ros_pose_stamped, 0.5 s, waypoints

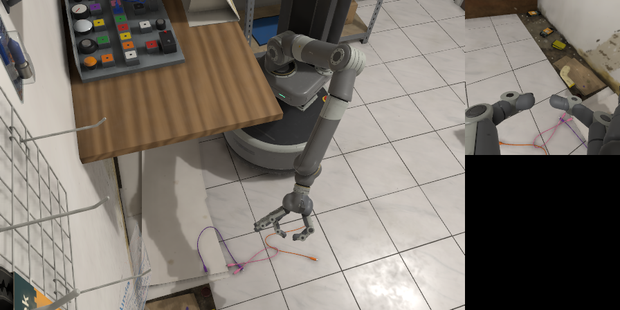R 642 491 410, 70 32 -64, 47 -88 8, 22, tips 0 -24 158, 30 124 157, 0 21 160, -30 125 157. Base. Camera 1266 690 1806, -45 -35 -82, -65 76 3
pose: {position: {x: 0.6419, y: 0.4910, z: 0.4097}, orientation: {x: -0.873, y: -0.236, z: -0.421, w: 0.067}}
gripper: {position: 0.0220}
thumb: {thumb_x: 0.0000, thumb_y: -0.0240, thumb_z: 0.1576}
index: {index_x: 0.0303, index_y: 0.1244, index_z: 0.1570}
middle: {middle_x: 0.0000, middle_y: 0.0213, middle_z: 0.1600}
ring: {ring_x: -0.0303, ring_y: 0.1249, ring_z: 0.1568}
base: {forward: 0.0000, left: 0.0000, turn_left: 0.000}

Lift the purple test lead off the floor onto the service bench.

pose: {position: {x: 0.6417, y: 0.4911, z: 0.2887}, orientation: {x: -0.873, y: -0.236, z: -0.421, w: 0.067}}
gripper: {position: 0.0221}
thumb: {thumb_x: 0.0000, thumb_y: -0.0239, thumb_z: 0.1577}
middle: {middle_x: 0.0000, middle_y: 0.0215, middle_z: 0.1599}
ring: {ring_x: -0.0303, ring_y: 0.1243, ring_z: 0.1567}
